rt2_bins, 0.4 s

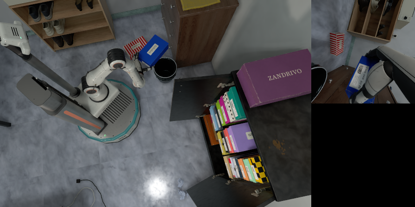R 550 -77 473, 90 -1 -44, 1 100 1, 136, tips 23 -17 174, 31 154 173, 6 153 175, -17 159 166, -39 149 145. Base. Camera -12 -738 1987, 19 21 -96, 63 -78 -5

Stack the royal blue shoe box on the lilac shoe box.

0 65 94 153 126 127 144 4 128 128 128 128 128 128 128 128 128 128 128 128 128 128 128 128 128 128
